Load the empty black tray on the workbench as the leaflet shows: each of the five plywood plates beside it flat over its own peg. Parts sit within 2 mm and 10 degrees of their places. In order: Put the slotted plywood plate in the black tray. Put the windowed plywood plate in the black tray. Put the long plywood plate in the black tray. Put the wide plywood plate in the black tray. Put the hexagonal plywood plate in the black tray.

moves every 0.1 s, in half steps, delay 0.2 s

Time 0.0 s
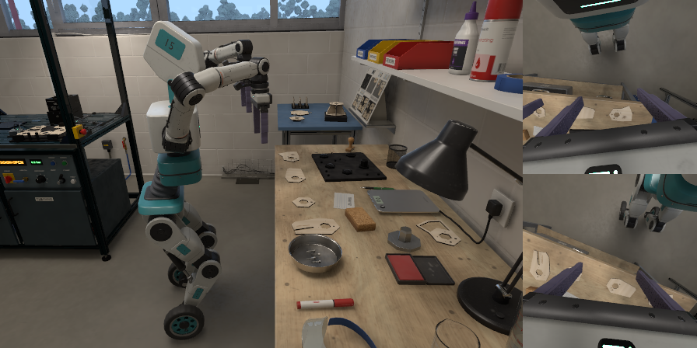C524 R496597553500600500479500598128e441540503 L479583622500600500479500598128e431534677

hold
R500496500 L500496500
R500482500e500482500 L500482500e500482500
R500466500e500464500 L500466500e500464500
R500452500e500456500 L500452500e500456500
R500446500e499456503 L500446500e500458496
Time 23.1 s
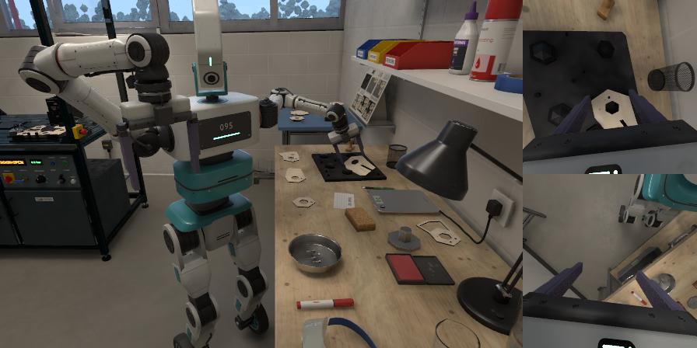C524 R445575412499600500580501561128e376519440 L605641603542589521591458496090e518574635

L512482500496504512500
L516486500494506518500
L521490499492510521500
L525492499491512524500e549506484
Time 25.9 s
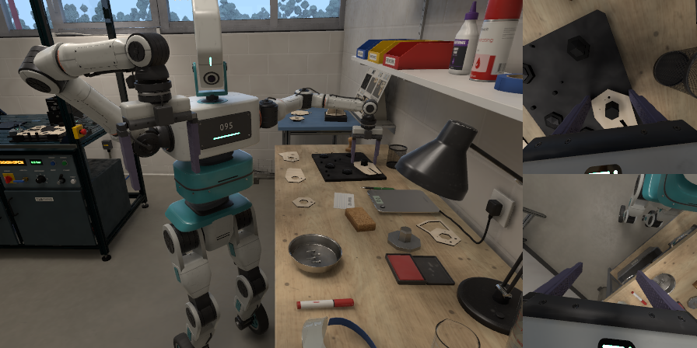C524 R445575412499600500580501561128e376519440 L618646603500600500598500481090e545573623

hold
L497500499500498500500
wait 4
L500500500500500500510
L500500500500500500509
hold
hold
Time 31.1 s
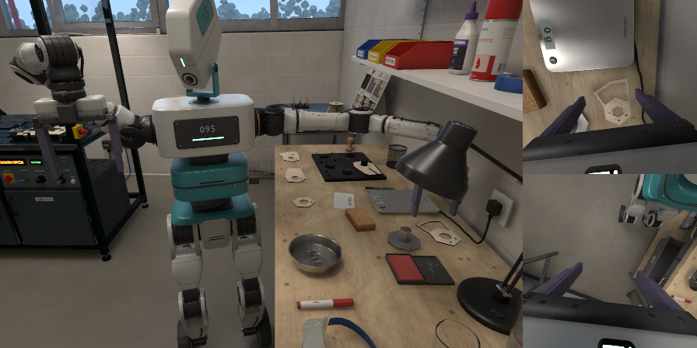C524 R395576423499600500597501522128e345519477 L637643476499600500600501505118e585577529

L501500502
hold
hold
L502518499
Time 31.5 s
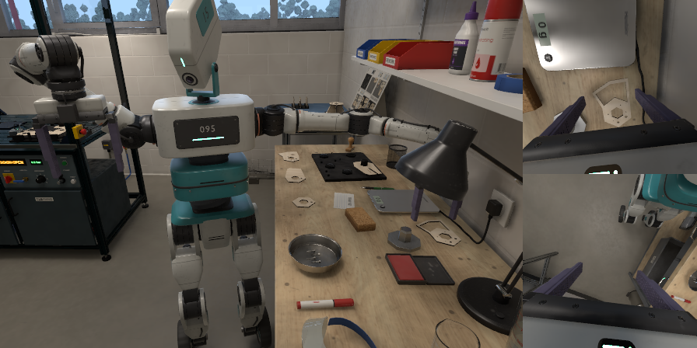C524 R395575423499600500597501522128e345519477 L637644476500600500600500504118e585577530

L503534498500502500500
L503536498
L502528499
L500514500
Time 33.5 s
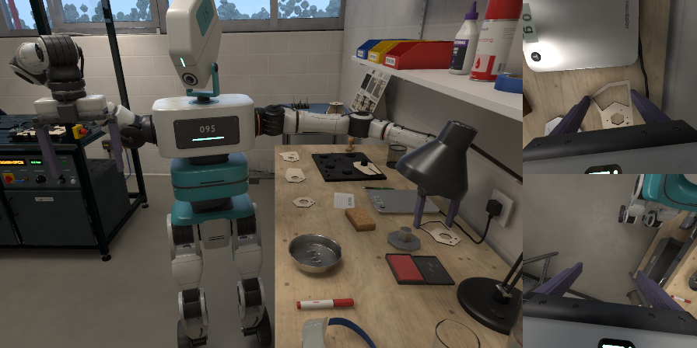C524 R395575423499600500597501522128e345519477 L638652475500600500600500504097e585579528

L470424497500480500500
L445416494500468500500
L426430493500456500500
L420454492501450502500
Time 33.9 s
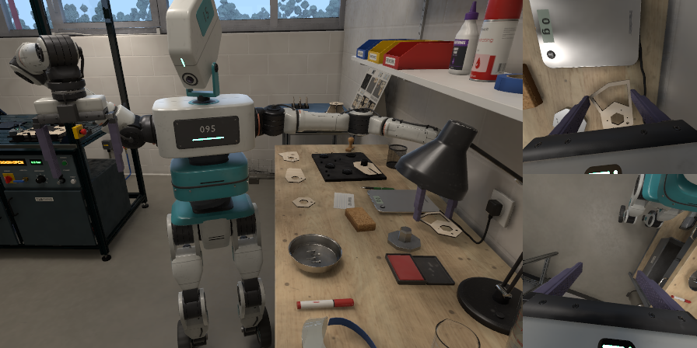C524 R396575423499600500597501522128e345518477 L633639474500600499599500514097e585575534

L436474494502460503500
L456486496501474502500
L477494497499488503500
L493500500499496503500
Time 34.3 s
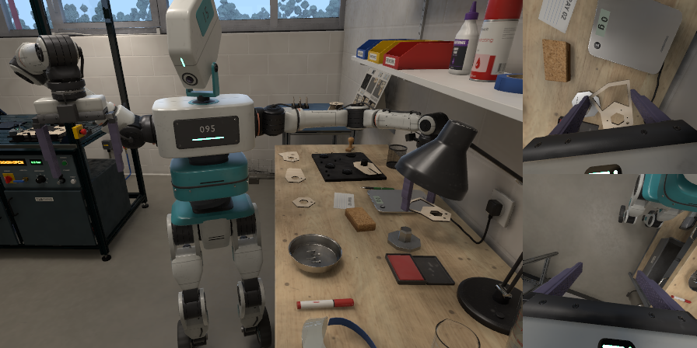C524 R395576423499600500597501522128e345519477 L619630473501600500590499543097e585574540

hold
hold
L500500500 B500500501
B497500507
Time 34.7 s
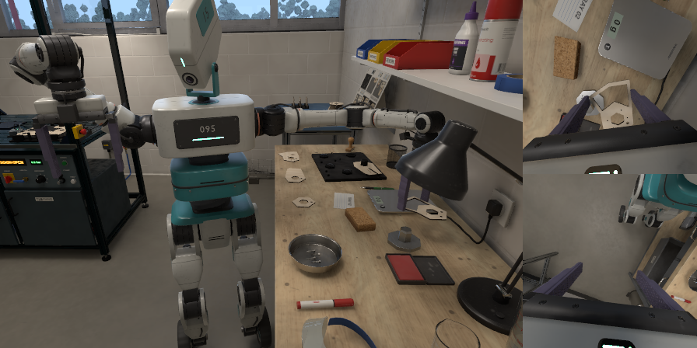C524 R396575423499600500597501522128e345519477 L617630473500600500588500547097e585574540

B491500518
B484500530
R502498503 L501498506 B478499542
B474499553
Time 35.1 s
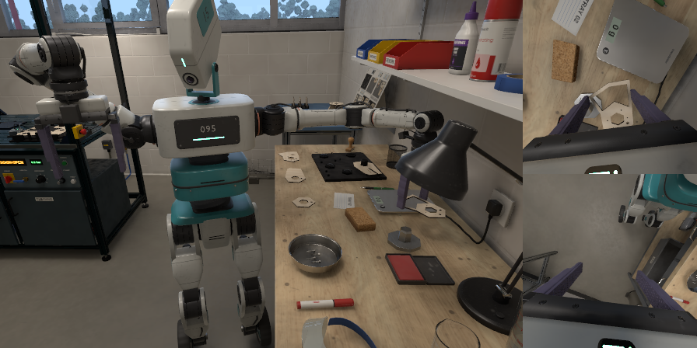C524 R399576424499600500597501526128e347519476 L619630481500600500587500550097e584574550

B470498561
L501500502 B466498568
R501500502 B463497573
B462497576
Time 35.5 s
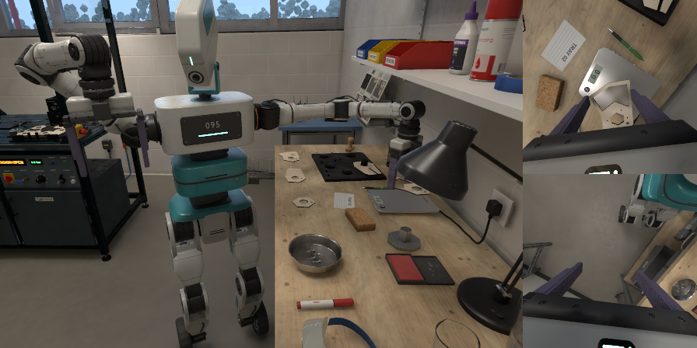C524 R412576428499600500592501539128e352518472 L621630516500600500579500561097e578574577

L498500501 B462497576
R499500498 B464498574
B466498569
B468498563
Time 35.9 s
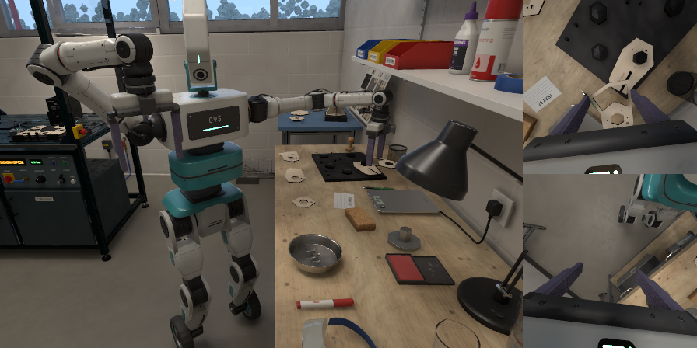C524 R433576440499600500579501561128e366518467 L613630579500600500561500580097e552574631

B472498556
L501498497 B477499547
B483500535
R501502497 L502500496503500501500 B489500523
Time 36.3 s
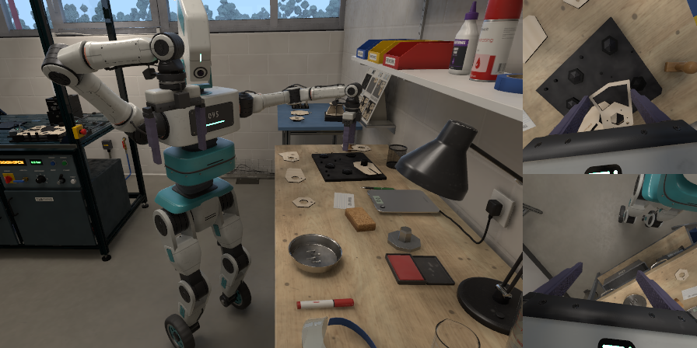C524 R445575451499600500567501574128e373518466 L599630618500600499546500589097e534574655

B495500510
R498502497 L501500495
hold
hold
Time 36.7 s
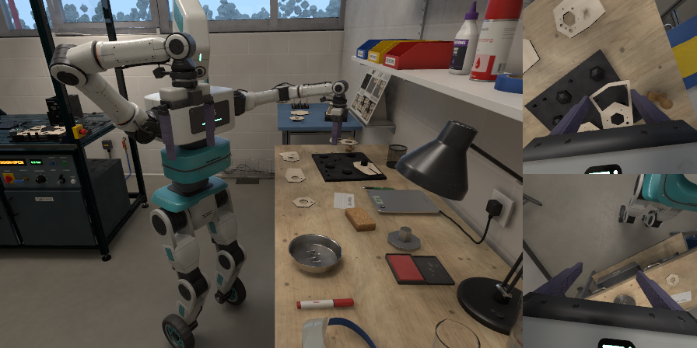C524 R450575456499600499562501579128e376518466 L590629634500600500540500592097e524574666

hold
L506510499500486500500
L513522494500470500500
L521536488500456500500
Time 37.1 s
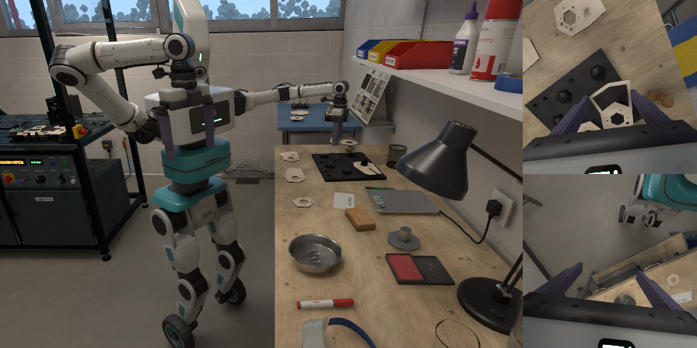C524 R449576456499600500562501579128e376519466 L591630634500600501538500592097e524574665

L524542486500452500500
L516542492502464499500
L505536501501482497500
L499522503499494498500
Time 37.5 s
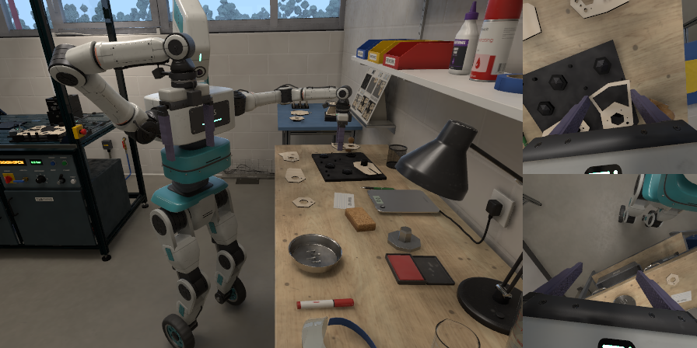C524 R450576456499600500562501579128e376519466 L595638631499600501508499600097e528576661

hold
hold
hold
hold
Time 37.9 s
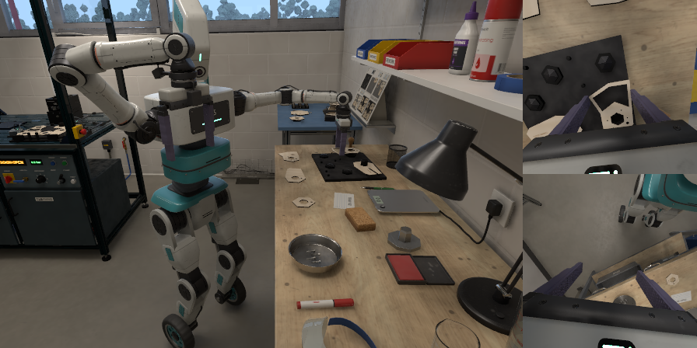C524 R450576456499600500562501579128e376519466 L595642632500600501503499600097e527577662

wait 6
L501506497
L502514496
L503516498
L502514499
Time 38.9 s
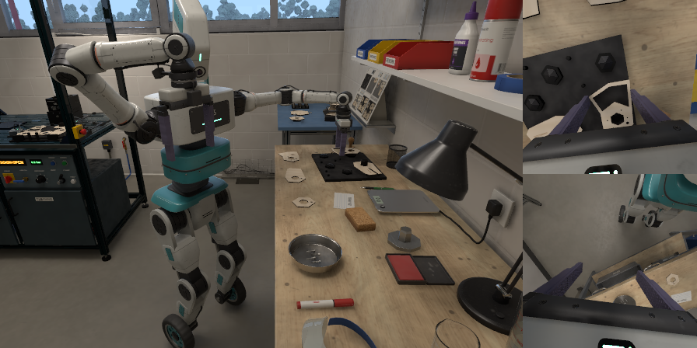C524 R449576456499600500562501579128e376519466 L596643631500600501503499600097e527577662

L500514500
L498512501
L500508500
hold
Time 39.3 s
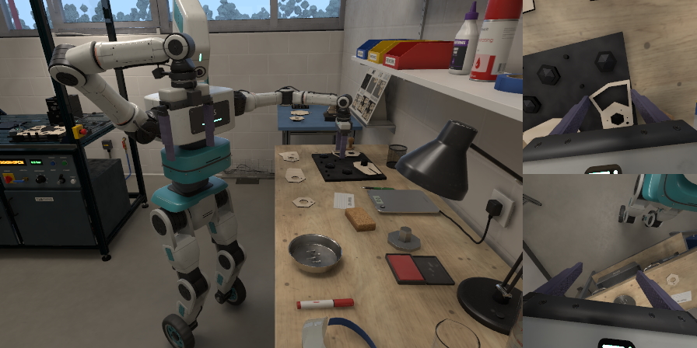C524 R450576456499600500562501579128e376519466 L596646631500600501503499600097e527577662

hold
L500500500500500500510
L500500500500500500509
hold
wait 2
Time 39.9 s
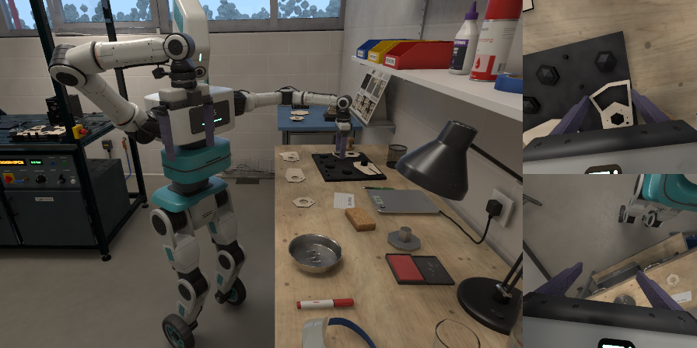C524 R450576456499600500562501579128e376519466 L596646631500600500503500600107e527577662

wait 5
L494474494500504500510
L482452485500510500500
L455456464500528500500
L429474440500548500500
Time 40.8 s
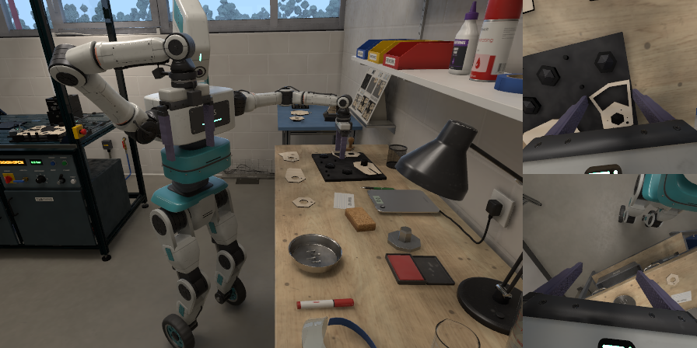C524 R450576456499600500562501579128e376519466 L595644631500600500504500600106e527577662

L412488427500560500500
L404496422501564502500
L402500419499566503500
L401502417499566503500
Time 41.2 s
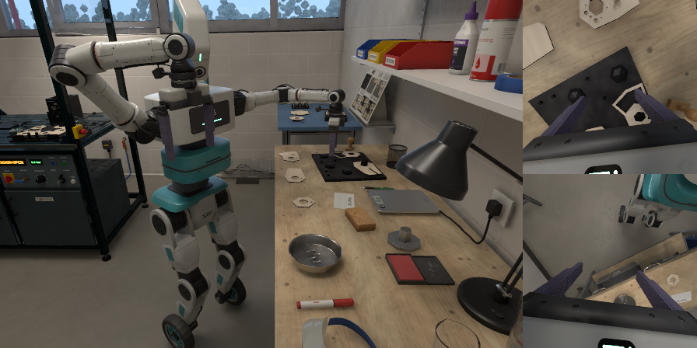C524 R450576456499600500562501579128e376518466 L582637619501600501535499594116e523575666

L401502417499566503500
L401502417499566503500
L402502419499566503500e527504472
L402502419499564503500e535504460
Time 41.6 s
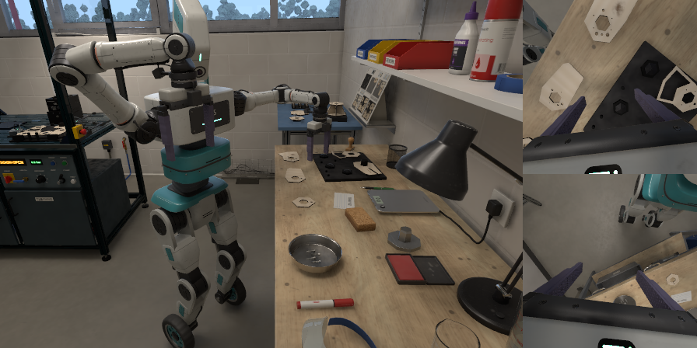C524 R450576456499600500562501579128e376518466 L558637599502600501579498561116e524576665

L410508424499560503500
L421516435499552503500
L449530458499534503500
L477538481499516503500
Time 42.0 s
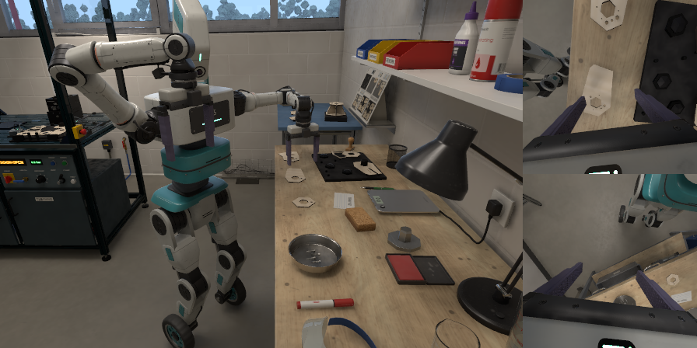C524 R449576456499600500562501579128e376518466 L538639583502600501598498519116e532578655

L492526495
L499508498
hold
hold
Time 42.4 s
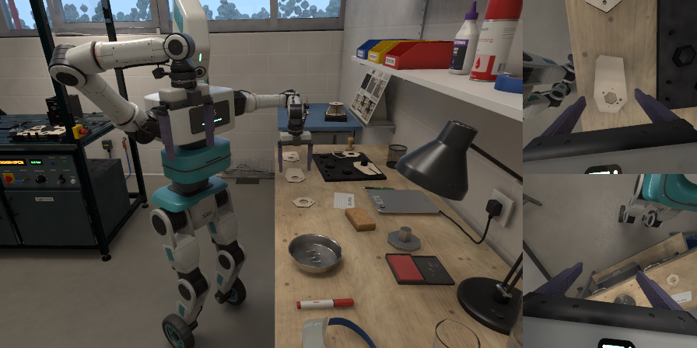C524 R450576456499600500562501579128e376518466 L533644579501600501600499507116e533580653

hold
L501518502
L501536502
L501538502
L501528502
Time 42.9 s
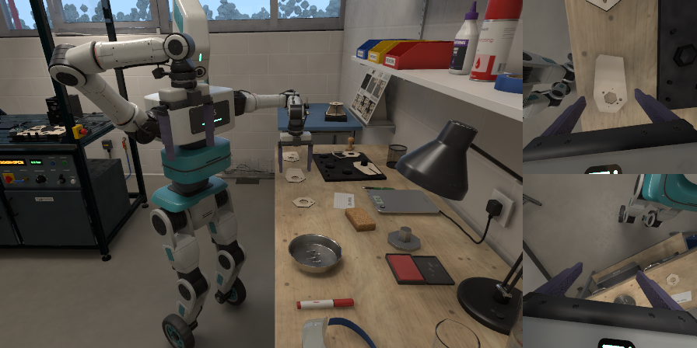C524 R449576456499600500562501579128e376519466 L533647579500600501600500508116e533581653

L500514500
hold
hold
L500500500500500500460
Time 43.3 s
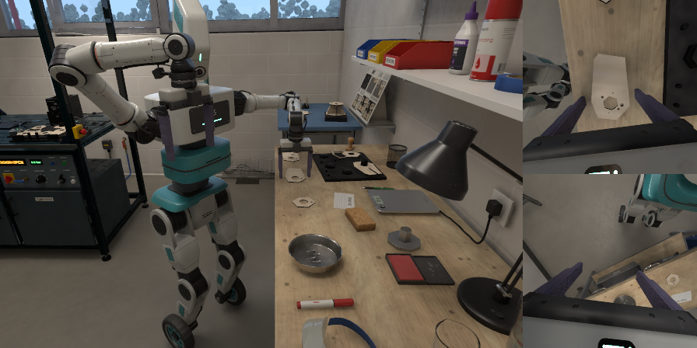C524 R450576456499600500562501579128e376518466 L533652579500600501600500508116e533582653

L500500500500500500460
L500500500500500500460
hold
L500500500500500500460
L500500500500500500460
L500500500500500500490
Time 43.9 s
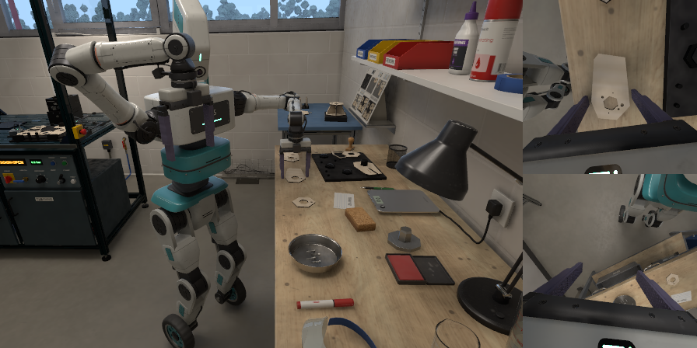C524 R450576456499600500562501579128e376519466 L533652579500600501600499508090e533582653

L500500500500500500490
L500500500500500500490
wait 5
L503476501500498500500
L509450499500492500500
L529436501500474500500
L552436501500454500500
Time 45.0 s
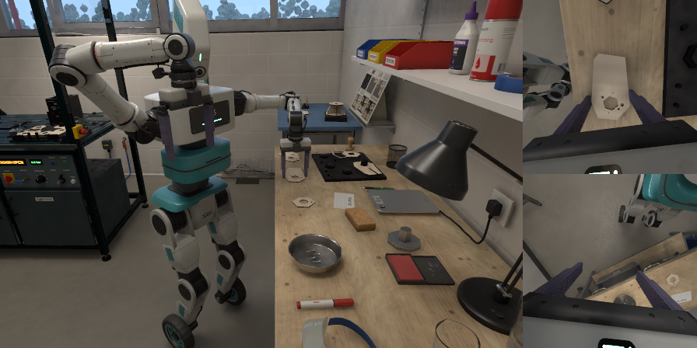C524 R450576456499600500562501579128e376518466 L534648579501600501600499509088e533580654

L573458501500436500500
L584484500500426500500e507494489
L588498503500422500500e510492485
L590502502501422497500
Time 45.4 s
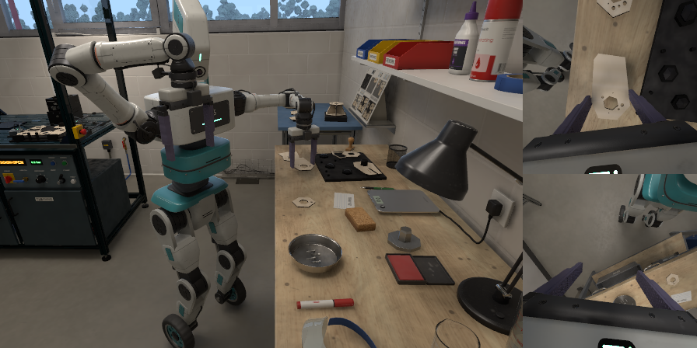C524 R449576456499600500562501579128e376518466 L544638579500600500592500539088e534579653

L590500502501422497500
L590500502501422497500
L590502502501422497500
L589500500501422497500
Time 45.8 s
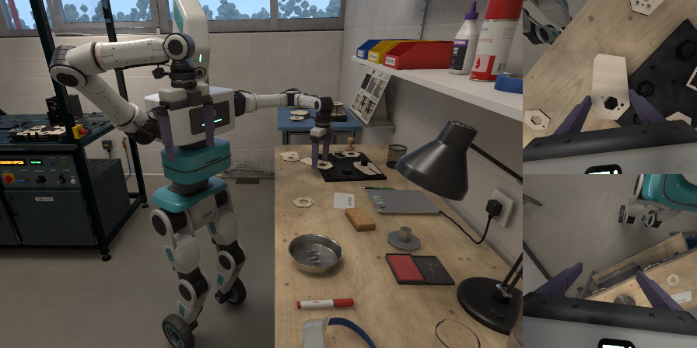C524 R450576456499600500562501579128e376519466 L563638580499600501554500584088e536578649

L582500500501428497500
L571504502501438497500
L548514502501458497500
L526524501501480497500
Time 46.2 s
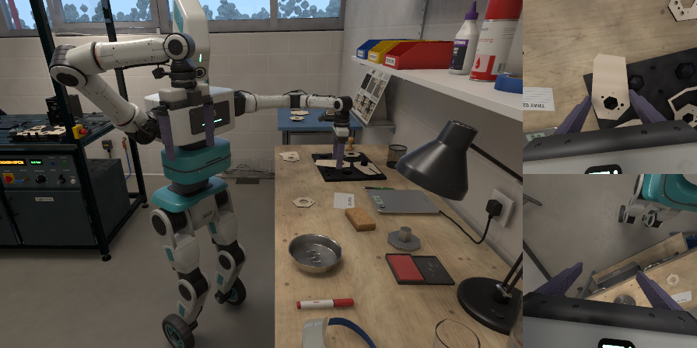C524 R450576456499600499562501579128e376519466 L584638580498600501492499600088e541579638

L509518499499494498500
L502508499499498498500
hold
hold
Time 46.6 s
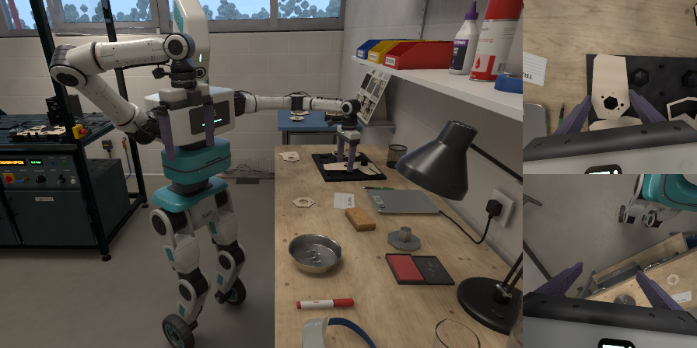C524 R450576456499600500562501579128e376519466 L589641580499600501478499597088e541580637

hold
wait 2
L502506499
L502514499500502500500
L501518497
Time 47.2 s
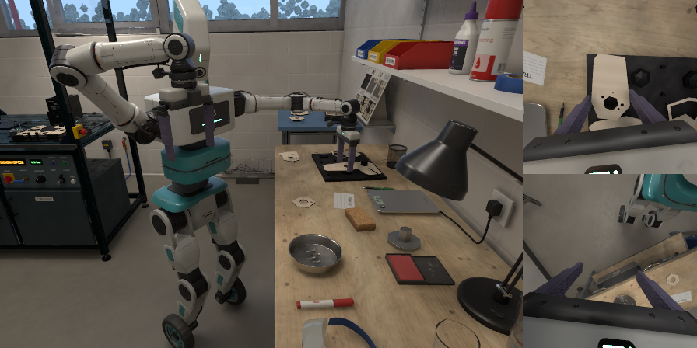C524 R450576456499600500562501579128e376519466 L589642580500600501477499597088e541581637

L499516498
L500514500
L500512500
hold
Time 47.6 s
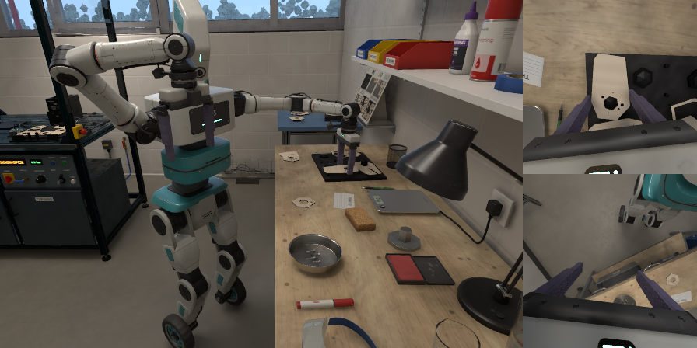C524 R450576456499600500562501579128e376519466 L589645580500600501478499598088e541582637

L500502500
hold
hold
L500500500500500500510
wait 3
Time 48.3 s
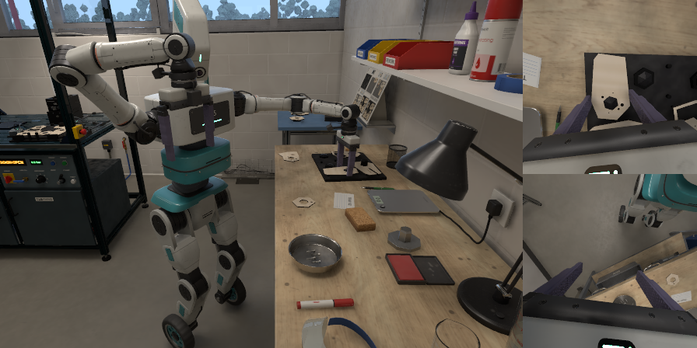C524 R450576456499600500562501579128e376519466 L589646580499600500478499598088e541582637

hold
hold
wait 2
L495474508500496500530
L487452517500490500500e493480523
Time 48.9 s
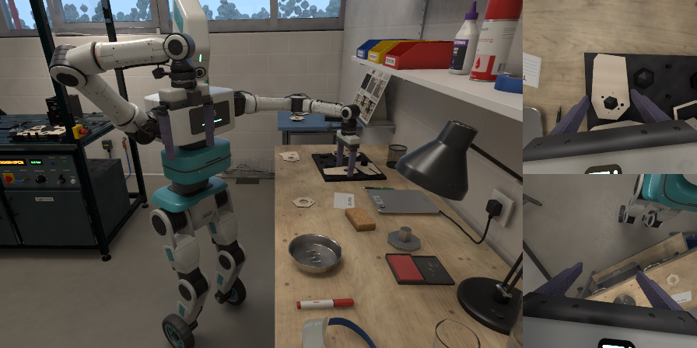C524 R450576456499600500562501579128e376519466 L589646580500600500478499598098e541582637

L465456547500474500500e479478557
L442474575500460500500e460484589
L429488594500450500500
L424496599501446502500
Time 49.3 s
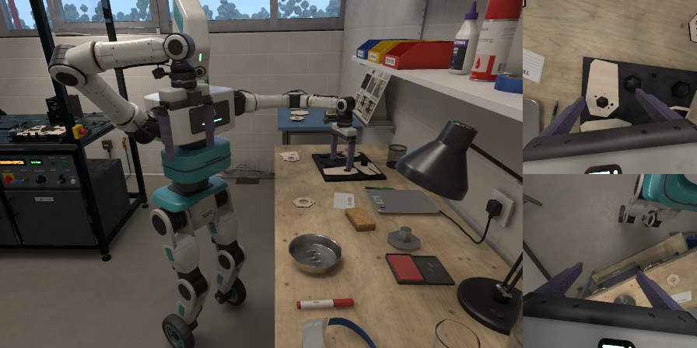C524 R450576456499600500562501579128e376518466 L582638590500600500461500592128e536578649

L423500600499446503500
L423502600499446503500
L421502601499444503500
L422500599499444503500e399472573
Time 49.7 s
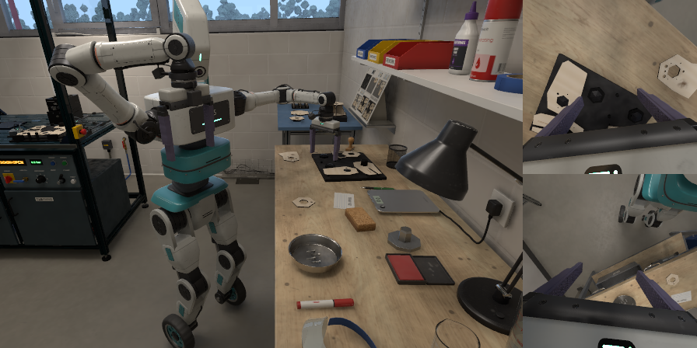C524 R450576456499600500562501579128e376518466 L568638608501600500431500573128e524575665

L423500600501446502500e391478563
L423500600501446502500e380480556
L423500600499446503500
L425502597499446503500
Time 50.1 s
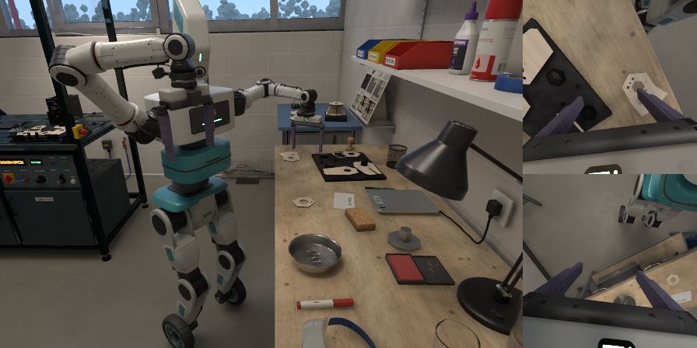C524 R450576456499600500562501579128e376518466 L548638633501600500406500533128e494568685

L429508592501450502500e382484517
L438516579501456502500e399490507
L461528552501472502500e438496502
L481536523501488502500
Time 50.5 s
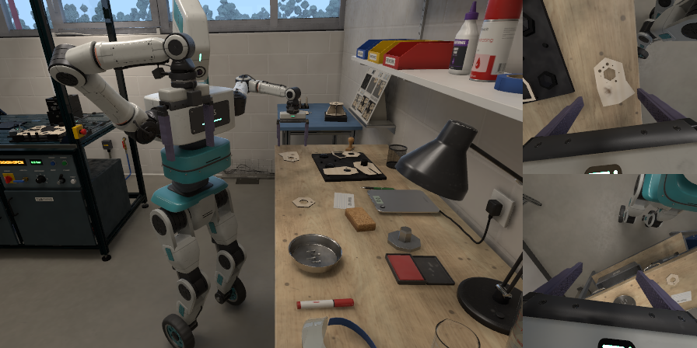C524 R449576456499600500562501579128e376519466 L534639650500600499400500500128e473565689

L495526508
hold
hold
hold
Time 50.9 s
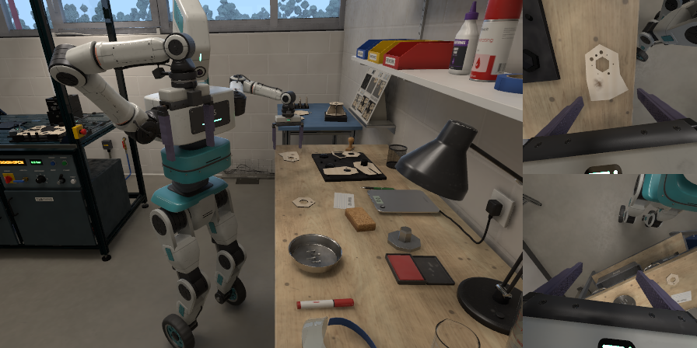C524 R450576456499600500562501579128e376519466 L531645655499600500400499490128e465564689

hold
L502516499
L503532498
L502536499
L500528500
